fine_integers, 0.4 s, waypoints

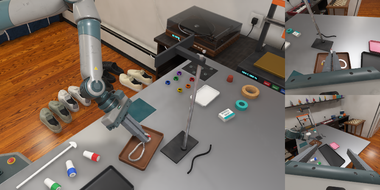R 642 -74 270, 62 66 -43, 60 -75 -28, 128. L 750 399 85, 70 18 -70, 24 -97 0, 5. Camera 1073 -98 838, -41 61 -68, 83 56 1
64247,-7361,27031,-21903,-5587,-12003,12800,74986,39914,8480,-27867,-3446,-11774,479

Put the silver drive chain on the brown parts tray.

64254,-7389,26996,-21889,-5583,-12013,12800,73077,42391,4177,-27895,-3453,-11622,0
